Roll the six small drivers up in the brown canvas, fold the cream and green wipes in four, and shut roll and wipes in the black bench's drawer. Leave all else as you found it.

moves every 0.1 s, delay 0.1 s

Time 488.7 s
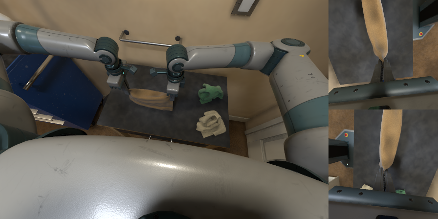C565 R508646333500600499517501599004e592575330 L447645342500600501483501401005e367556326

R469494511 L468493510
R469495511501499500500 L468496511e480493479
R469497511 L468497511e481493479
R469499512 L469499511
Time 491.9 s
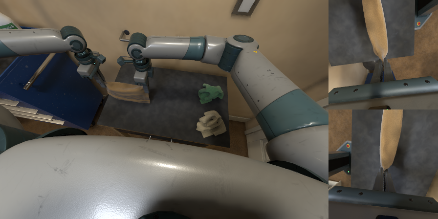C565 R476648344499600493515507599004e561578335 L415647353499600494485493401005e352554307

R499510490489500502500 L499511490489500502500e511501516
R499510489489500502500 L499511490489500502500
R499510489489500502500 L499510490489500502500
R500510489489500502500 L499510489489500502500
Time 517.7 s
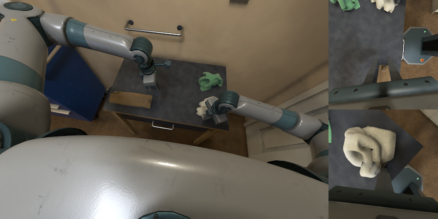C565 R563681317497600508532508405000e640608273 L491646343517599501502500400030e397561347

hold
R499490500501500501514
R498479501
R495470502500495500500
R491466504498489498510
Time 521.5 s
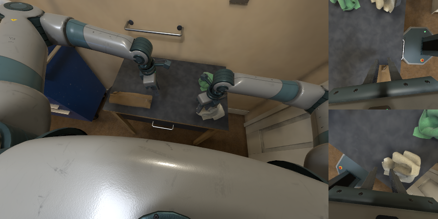C565 R554665323499600500590501543043e635590296 L491646343517599501502500400030e397561346

R499502501500477499500
R499502501500477500503
R499502500500478500500
R499502500500478500500
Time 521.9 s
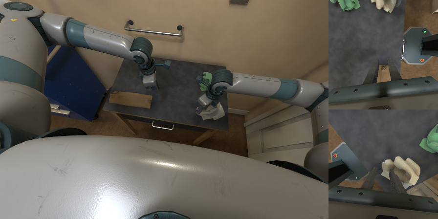C565 R554666324500600500576501565046e634589298 L491646343517599501502500400030e397561346

R500502500501477500500
R500503500501477500500e499492505
R500503500500477500500
R499503500500478500500
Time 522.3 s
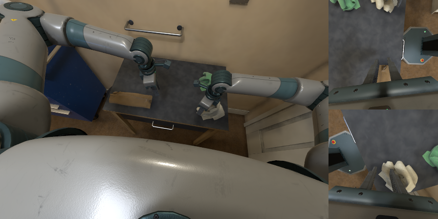C565 R554667324500600500555500583046e634587299 L491646343517599501502500400030e397561346

R499504500500479500500
R500508500500480500500
R500514500500486500500
R500521499500492500500
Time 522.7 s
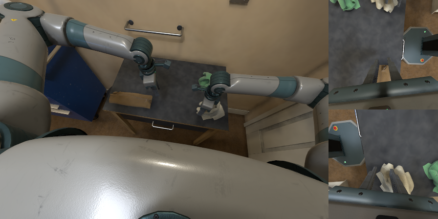C565 R554669324500600500537500593046e634586300 L491646343517599501502500400030e397561346

R500525499
R500525499
R499520499
R499515499
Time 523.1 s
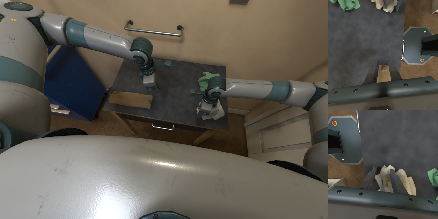C565 R554677324500600499532501595046e632590299 L491646343517599501502500400030e397561346

R499509499
hold
hold
hold
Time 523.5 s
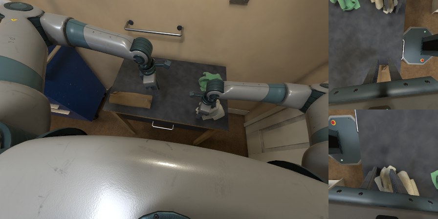C565 R553680324500600500532501595046e632592299 L491646343517599501502500400030e397561346

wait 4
R500500499
hold
R500501499
hold
R500500499500500500496
R500500500
R500501500500500500494
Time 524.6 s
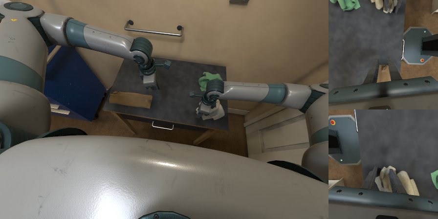C565 R554681325500600500533500595042e632592299 L491646343517599501502500400030e397561346

R500501501
R501501501500499500494
R501500502
R501500501500500500494
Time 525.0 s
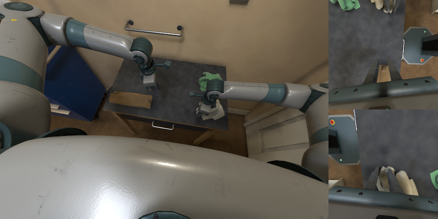C565 R554681325500600500532500595030e632592299 L491646343517599501502500400030e397561346

R501501502
R501501501500500500494
R501501502
R501501502500500500494
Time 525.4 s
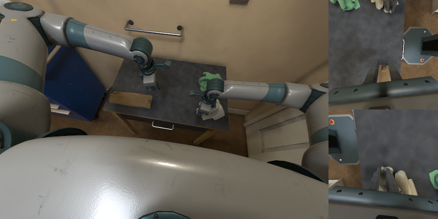C565 R554681326500600500532500595018e632592299 L491646343517599501502500400030e397561346

R501500502
R501500502500500500496
R501501502
R501501502500500500497
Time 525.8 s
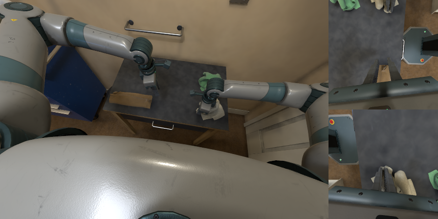C565 R554681327500600500532500595008e632592299 L491646343517599501502500400030e397561346

hold
R501501500500500500497
hold
hold
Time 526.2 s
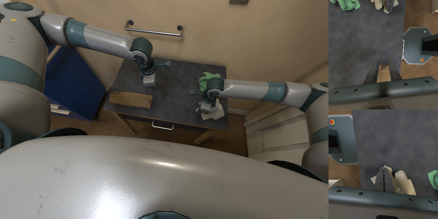C565 R554681327500600499532501595002e632591300 L491646343517599501502500400030e397561346

R501501500501500500504
hold
hold
R501500500500500500500
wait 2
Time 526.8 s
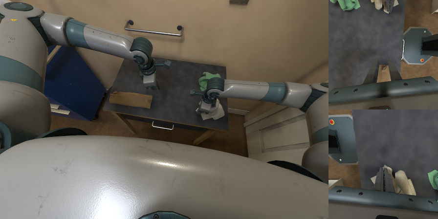C565 R554681327500600500532500595003e632591299 L491646343517599501502500400030e397561346

hold
R501492501 L500498502500500497500
R501482502 L499497505500501494500
R501468503 L498495508499501491500
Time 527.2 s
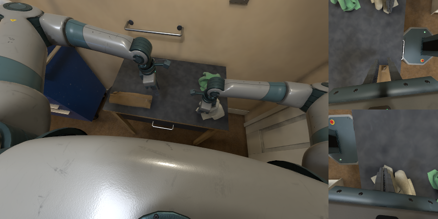C565 R555679327500600500532500595003e632591299 L491646343518598501502500400030e396561346

R501458503 L497494510499502489500
R501452504 L497493511499502487500
R501450504 L497493512499502486503
R502450504 L497492512499502486500
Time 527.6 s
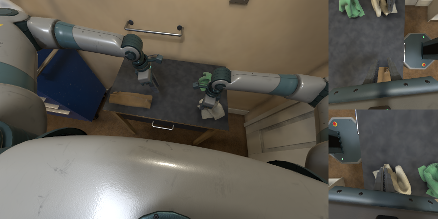C565 R555664329500600500532500595003e634583301 L490644347533594499500499400033e385563340

R502450504 L497492513499502486500
R501450505e502470509 L497492512499502486500
R499451506500499500500e502469509 L497492512499502486500
R498451508 L497492513500502486500
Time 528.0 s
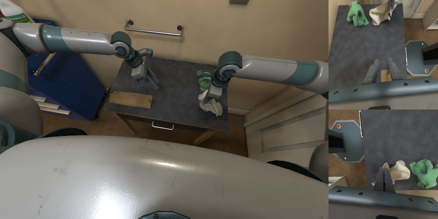C565 R556647331500600500532500595003e636573303 L489642352547588496497497400033e376565333

R496451509500498500500 L497492513500502486503
R494452511500497501500 L497492512500502486500
R493453513500496502500 L497491512499502486500
R492453515501496502500 L497491513499501486500
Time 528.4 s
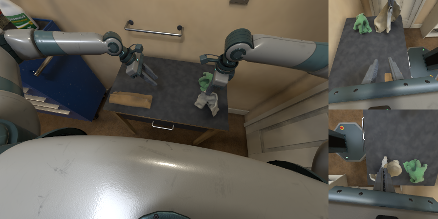C565 R554633334499600500529500596003e635566306 L488640356559580494494498400036e371567329

R490453516501496502500 L497491513499501486500
R490453516501496502500 L496491513499502486500
R489454516501495502500 L496491513500502486500
R489454516501495502500 L496490512500502486500
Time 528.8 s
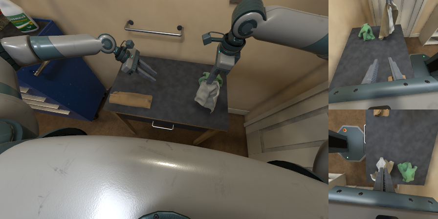C565 R551617340496600501525500597003e633557309 L487637360571570492491497400036e367571324

R490454516501495502500 L496490512499501486503
R490456515500495502500 L496490512499502486500e498517492
R490459515500496502500 L496491512499502486500e500517494
R490462514500497502500e488478509 L496490512499502486500
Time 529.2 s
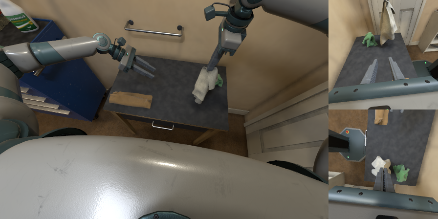C565 R548602346494600501519500598003e630549313 L485634365581557489489498401039e365576320

R489466513501497502500 L497490512499502486500
R489470512 L497490512499502486500
R489473512 L496490511500501486500
R490475511 L496492510500501488500
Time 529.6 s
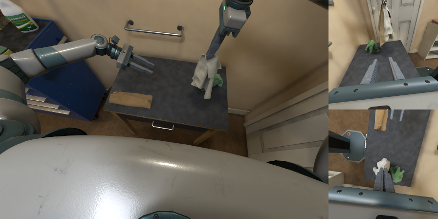C565 R544591350492600502516500599003e626542315 L484631369589543487486499401039e366582318

R490477511 L497493507500501491500
R489479510
R489480510 L501497501
R489480510 L501498500500500499500
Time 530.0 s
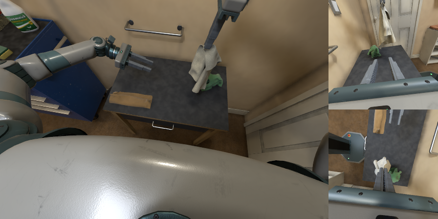C565 R539583355492600501516500599003e620536319 L483629372593534485485500401039e367587317

R489480510
R489480510
R489480510
R490480509
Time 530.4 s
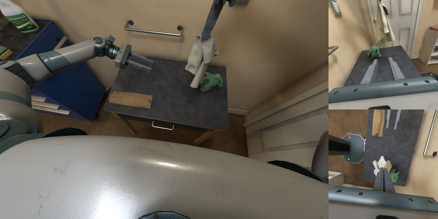C565 R535576359492600502516500599003e614532322 L483629372593534485485500401039e367587317

R490481509e484486506
R490481510e486480503
R489481510501499500500e485476502
R491483508e488479501
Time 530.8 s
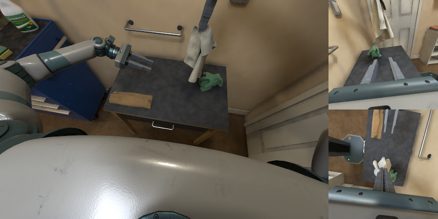C565 R532570363492600501516500599003e609526323 L483629372593534485485500401039e367587317

R494487505
R497492503
R499496500500500501500
hold
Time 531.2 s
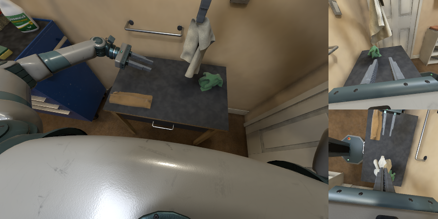C565 R530567364492600502515499599003e607522323 L483629372593534485485500401039e367587317

R501499499
hold
hold
hold
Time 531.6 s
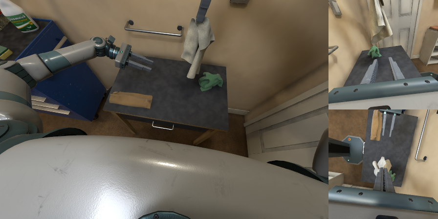C565 R530567365491600502515499599003e607522323 L483629372593534485485500401039e367587317

hold
R503499498 L502499498
L503499498
hold
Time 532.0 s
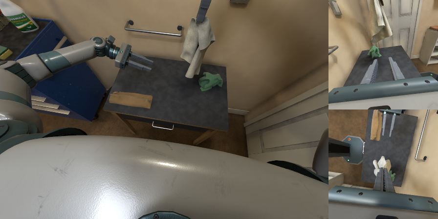C565 R530567364491600502515499599003e608523323 L483629372593534486485500401039e367587317

hold
hold
hold
hold
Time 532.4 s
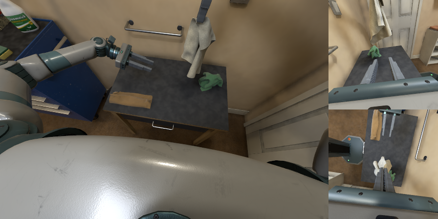C565 R530567364491600502515499599003e608523323 L483629372593534485485500401039e367587317

hold
hold
hold
hold
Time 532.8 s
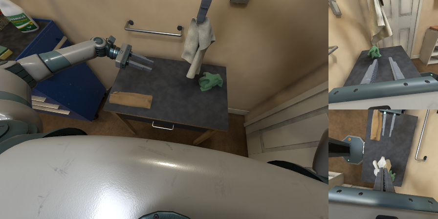C565 R530567364491600502515499599003e608523323 L483629372593534485485500401039e367587317

hold
hold
hold
hold
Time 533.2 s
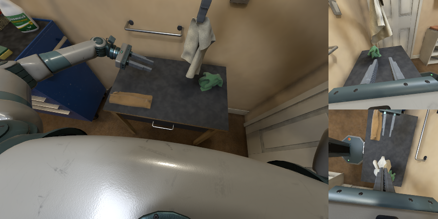C565 R530567364491600502515499599003e608523323 L483629372593534485485500401039e367587317

hold
hold
hold
hold
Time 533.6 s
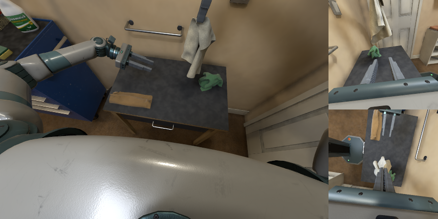C565 R530567364491600502515499599003e608523323 L483629372593534485485500401039e367587317

hold
hold
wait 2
L508491497500500499500
L516482496499500498500
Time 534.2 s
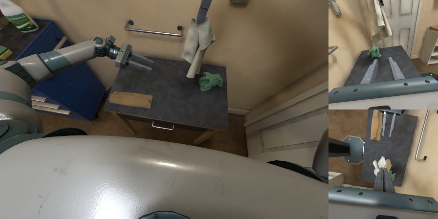C565 R530567364491600502515499599003e608523323 L483629372593534485485500401039e367587317

L527470494499500496500
L535462492499500494503e510497512
L540457491499500493500e512497514
L541455490499500493500e514498515
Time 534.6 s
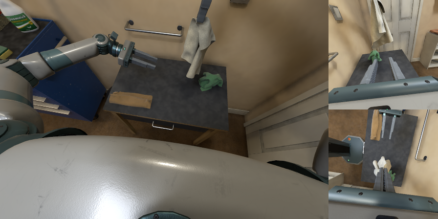C565 R530567364491600502515499599003e608523323 L491621370594530485485500401042e369587319

L541455490499500493500e516500515
L540456491499500493500e519507514
L540465492499500494500
L538476492500500495500
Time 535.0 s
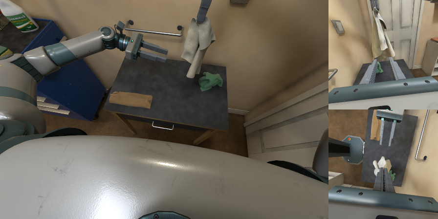C565 R530567364491600502515499599003e607522323 L506605367597521485484499401042e375587325

L531488493
L523496495
L513499497
hold
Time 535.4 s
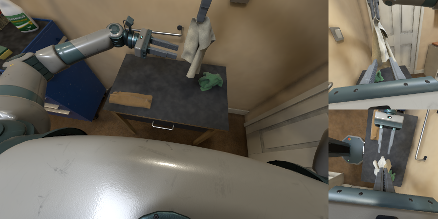C565 R530567364491600502515500599003e607522323 L515601366597518485484500401042e379588328

L502499498
hold
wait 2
L506500498500500500497
L512501497500500500494
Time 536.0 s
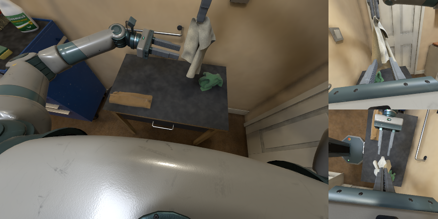C565 R530567364491600502515499599003e607522323 L516601366597518485485500401042e380589328

L516502496
L517501495e512501508
L518501495e512500508
L516501495500500500494
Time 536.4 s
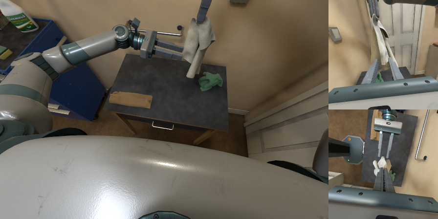C565 R530567364491600502515499599003e607522323 L521602365597518485485500401036e384590330

hold
L504501498500500500494
L500500499
L498499499500500500494
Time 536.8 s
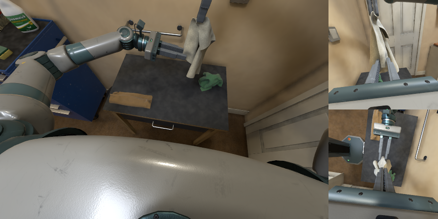C565 R530567364491600502515499599003e607523323 L524602364597517485484500401024e385590331

L496498499
L495498498500500500494
L494498498
L494498499500500500495
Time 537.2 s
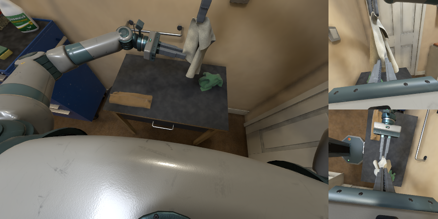C565 R530567364491600502515499599003e607523323 L523602364597517485484500401014e384590331

L495498499
hold
hold
L500499499500500500496
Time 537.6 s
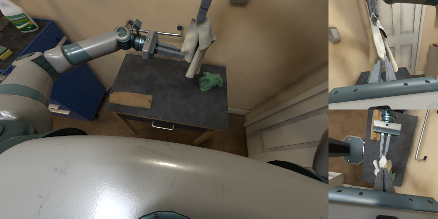C565 R530567364491600502515499599003e607523323 L521602364597517485484499401012e383590330

hold
L500499499
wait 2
L500499498501500500522
hold
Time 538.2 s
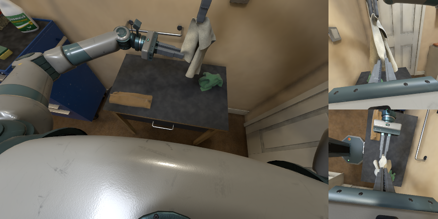C565 R530567364491600502515499599003e607523323 L521602364597517485485499401015e383590330

hold
hold
hold
hold
